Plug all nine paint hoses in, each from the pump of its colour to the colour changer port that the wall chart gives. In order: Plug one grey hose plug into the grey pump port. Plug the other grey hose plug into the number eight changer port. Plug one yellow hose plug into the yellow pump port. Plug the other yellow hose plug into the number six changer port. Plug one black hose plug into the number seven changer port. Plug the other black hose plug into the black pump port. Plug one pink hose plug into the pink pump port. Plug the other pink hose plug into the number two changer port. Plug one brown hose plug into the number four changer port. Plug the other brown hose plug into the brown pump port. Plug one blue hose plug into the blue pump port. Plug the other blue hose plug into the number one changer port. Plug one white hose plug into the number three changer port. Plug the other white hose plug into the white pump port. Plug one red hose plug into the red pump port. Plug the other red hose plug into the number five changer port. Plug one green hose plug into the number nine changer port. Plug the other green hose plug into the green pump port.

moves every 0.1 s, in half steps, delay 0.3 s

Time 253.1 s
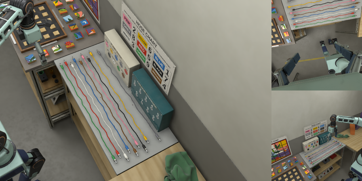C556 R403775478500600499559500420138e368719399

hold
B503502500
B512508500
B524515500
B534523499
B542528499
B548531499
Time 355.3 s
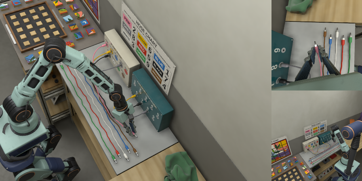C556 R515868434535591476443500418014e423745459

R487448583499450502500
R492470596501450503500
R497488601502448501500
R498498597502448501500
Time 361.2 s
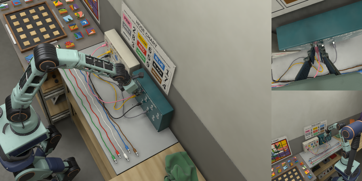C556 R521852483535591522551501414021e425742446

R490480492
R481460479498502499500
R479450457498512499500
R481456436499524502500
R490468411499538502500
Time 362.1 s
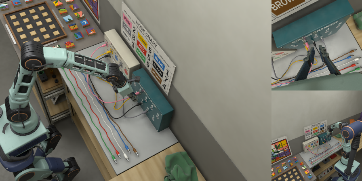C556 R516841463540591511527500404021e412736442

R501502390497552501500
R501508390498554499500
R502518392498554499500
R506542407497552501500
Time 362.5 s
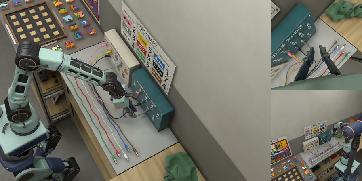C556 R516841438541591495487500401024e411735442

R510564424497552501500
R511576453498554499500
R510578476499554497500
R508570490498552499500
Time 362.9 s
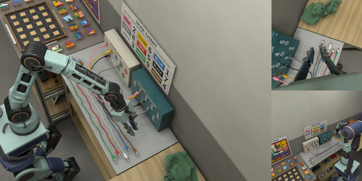C556 R517847420536591481454499411024e416737444

R507560494498548499500
R506546496500536500500
R505534498500522500500
R502518496
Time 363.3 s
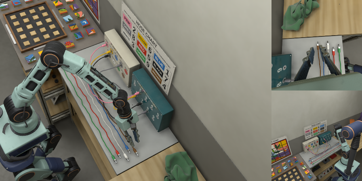C556 R519863414526591468423499436024e430747455

R499506502500502500500
R499500502
hold
hold
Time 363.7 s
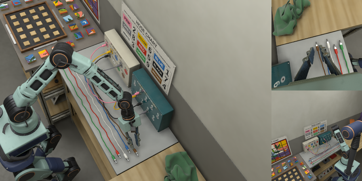C556 R520869414521591464415499448024e437755461

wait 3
R502520496
R503540493
R506550492499502497500
R504546495
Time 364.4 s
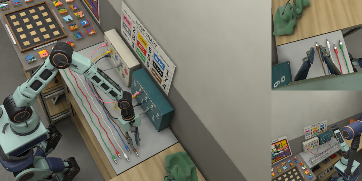C556 R520869414521591464415499448024e437755461

R501538498
R501526498
R500514500
hold
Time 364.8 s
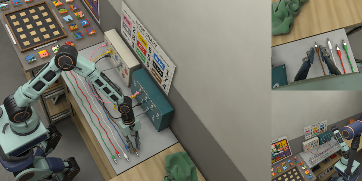C556 R521878412521591463414499449024e441760462

hold
R500502500500500500490
R500502500500500500490
R500502500500500500479
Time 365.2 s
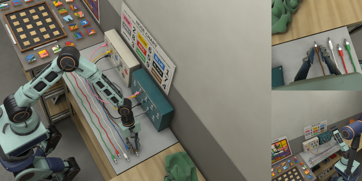C556 R521882412522590463414500449024e443761462

hold
hold
hold
hold
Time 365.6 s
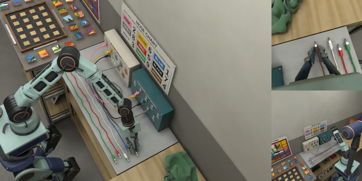C556 R521882412522590463414500449015e443762462

hold
R496484505500492500500
R491464511500484500500
R487442516500468500500
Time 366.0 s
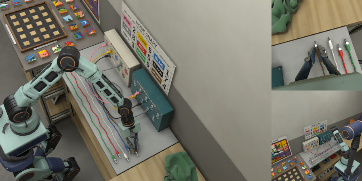C556 R521882412522590463414500449014e443762462

R486432518502454501500
R483420521502446501500
R483412525500444500500
R488416538499444502500
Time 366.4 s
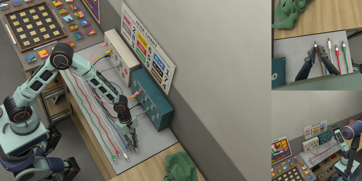C556 R518871415529591469428500430014e434750456

R497422553499442502500
R510442569499442502500
R522462581502442501500
R532484585502444501500
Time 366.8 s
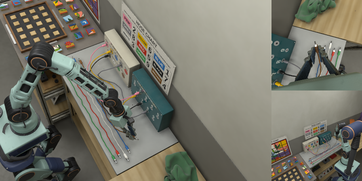C556 R516855422539590482459500409014e421740446

R535494582500442500500
R534502573500442500500
R533504561502444501500
R531510545502446501500
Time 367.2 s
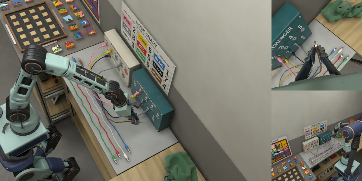C556 R521848439542591500501499400014e416737439

R532516533503450499500
R526520520503468499500
R520518510501486498500
R510512506
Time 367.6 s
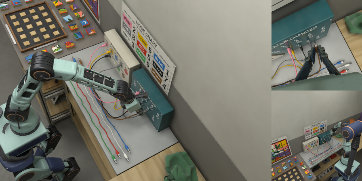C556 R527849451538591517541500409014e424740434

R503504503500498500500
hold
hold
hold
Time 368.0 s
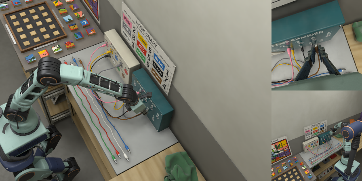C556 R531852454536591521551500414014e430744430

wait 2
R502500501
R506500502
R509500504500498500500
R509500504
R509500504
R510500506
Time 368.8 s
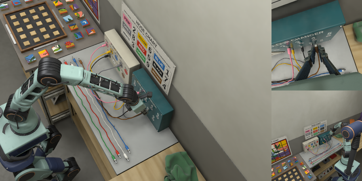C556 R532852454536591522551500414014e431745430

R510500506
R511500505
R513500505
hold
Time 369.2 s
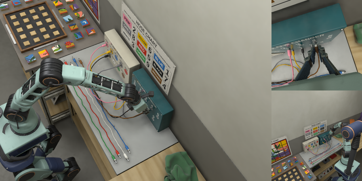C556 R533852455536591522552500414014e432746431

hold
R504500502
hold
R506500502
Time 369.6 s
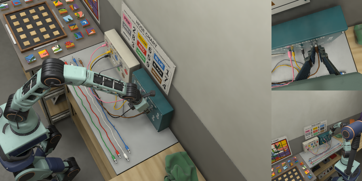C556 R535852456535591522552500415014e434747431

R510498506501502498500
R518498510502502496500
R522498514502500494500
R526496515503500493500
hold
R518496510
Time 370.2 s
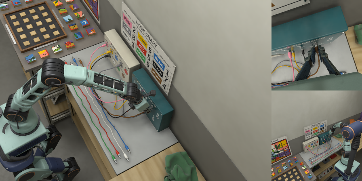C556 R535852456535591522551501414014e434747432

hold
hold
R507498503501500498500
R499500497498500499500
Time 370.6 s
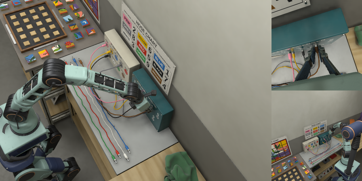C556 R536852457536591522551501414014e435747432

R497500497498500499500
hold
hold
R497500497499500502510
R497500497499500502506
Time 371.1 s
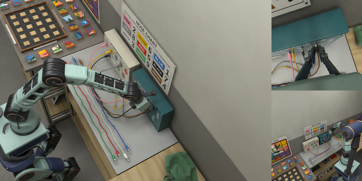C556 R536852457536591521552500414014e434747432

hold
hold
hold
hold
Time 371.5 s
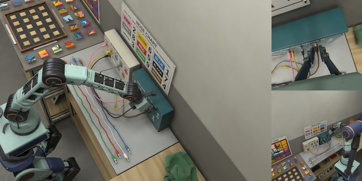C556 R536852456535591521552500414021e434747432

R490480498
R475458498
R453446515500494500500
R434454538500484500500
R424470561500476500500
R418486576502472501500
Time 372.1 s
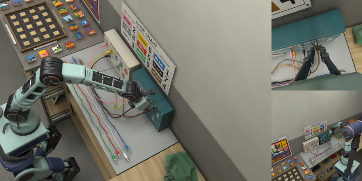C556 R534848456536591521552500414021e431744432

R417498584501468503500
R419500585499468502503
R417502589499468502500
R416500586501468503500
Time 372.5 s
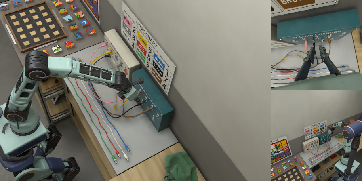C556 R518841468532591527564500423021e418738433

R417500584501468503500
R417500584502468501500
R418502587500468500500
R418502587500468500500
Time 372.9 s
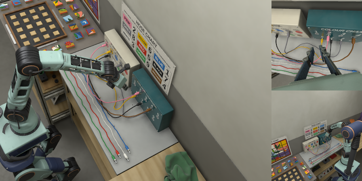C556 R500841486525591533581500441024e411735435

R418500587501468503500
R419500585501468503500
R417500584502468501500
R417500584500468500500
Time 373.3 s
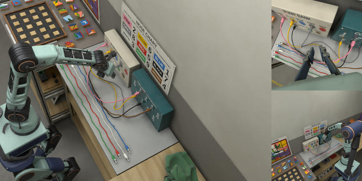C556 R482841505517591538592499461024e406733438

R419500585500468500500
R419502585501468503500
R419504585501468503500
R421510584502468501500
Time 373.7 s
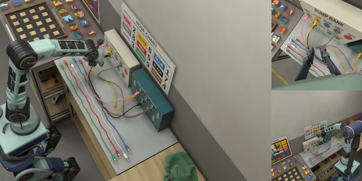C556 R464841523507591541599500484024e405733442

R427532580502468501500
R440556570502468501500
R463574552502470501500
R481582531502470501500
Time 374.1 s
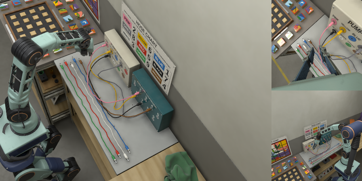C556 R446842542496591541600500508024e409735448

R493576517503470499500
R498568510501470498500
R501552507500478500500
R500538504500488500500
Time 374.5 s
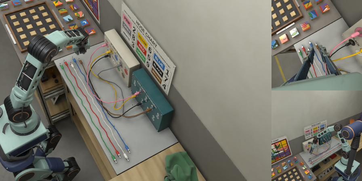C556 R437857553486591539595501531024e421743458

R500518500500494500500
R500504500
hold
hold
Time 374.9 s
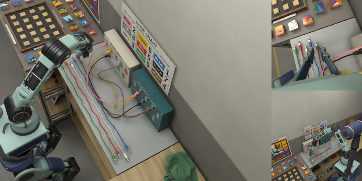C556 R437869555480591536588501547024e431751463

hold
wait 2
R497520503
R494540508502500501500
R494548508
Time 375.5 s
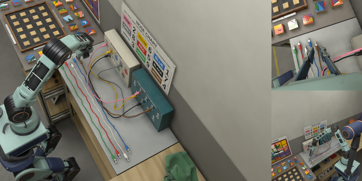C556 R437869555479591536588501548024e431752463

R497544507
R498534504
R499526502501500498500
R500514500
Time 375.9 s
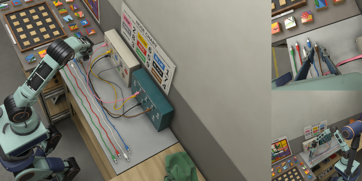C556 R436877556479591537588501548024e434755466

hold
hold
R498504499500500500477
hold
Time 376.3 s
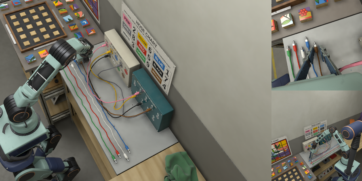C556 R436882557479591537588500548024e436758468

hold
hold
hold
hold
hold
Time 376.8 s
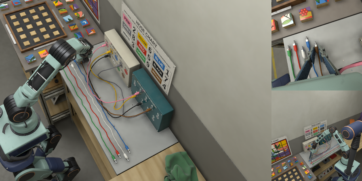C556 R435882557479591537588500548015e436758468

hold
R505480493500506500500
R507452488500512500500
R507424479500524500500
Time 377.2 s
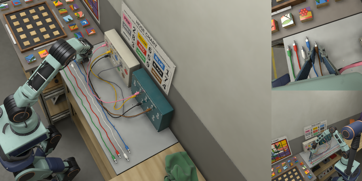C556 R435882557479591537588500548014e436758468

R508406475500536500500
R511394470499542502500
R516390468499544502500
R533398457499544502500
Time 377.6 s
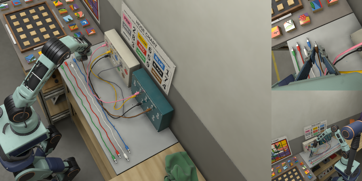C556 R437867553487590541595500532014e426747461

R552412448499542502500
R572440441499542502500
R590468436498544499500
R599488435498544499500
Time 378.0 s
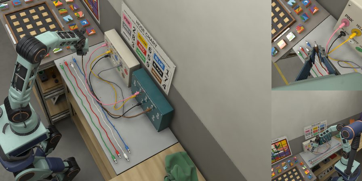C556 R442847545498590543600500504014e411737452

R601498434500544500500
R603504435500544500500
R601512436498544499500
R595534444498544499500
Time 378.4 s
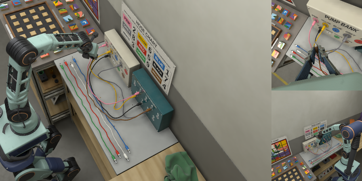C556 R461841532511591541596501471014e404733446

R581560458498544499500
R553580481499544497500
R529588497499544497500
R515580506501542498500
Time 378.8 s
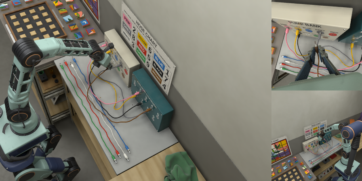C556 R484848518524591534579501439014e411736447

R513568510500536500500
R512550512498524499500
R512534512498512499500
R508518506
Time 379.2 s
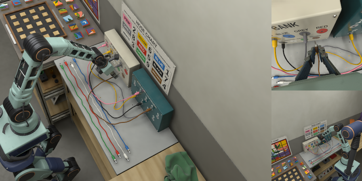C556 R489863518533591526559501419014e415740457

hold
hold
hold
hold
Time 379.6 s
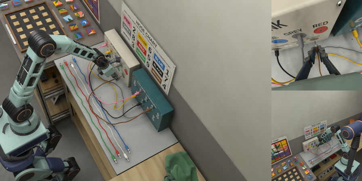C556 R492870520535591522552500415014e417744466

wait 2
R501500503
R504498506500502500500
R508498508
R508500506
R508500506
